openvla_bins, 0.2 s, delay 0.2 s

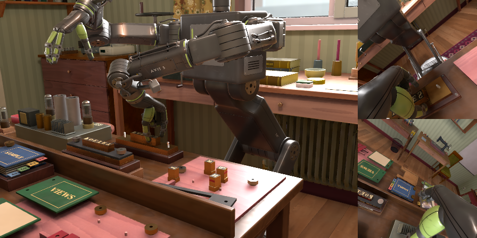R -312 -180 1065, 3 97 26, -74 20 -65, 96, tips 15 -12 123, 21 106 124, 4 106 125, -13 107 122, -28 104 102. L -69 49 1078, 4 97 26, -62 23 -76, 26, tips 15 -18 125, 15 -76 126, 6 -43 74, -10 -40 66, -22 -39 59. Base. Camera 375, -3 -97 -25

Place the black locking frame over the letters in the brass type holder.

128 128 128 128 128 128 255 128 128 128 128 128 128 128 128 128 128 128 128 128 128 128 128 117 125 128 128 129 70 128 128 128 128 128 128 128 128 128 128 128 128 128 128 128 128 128 128
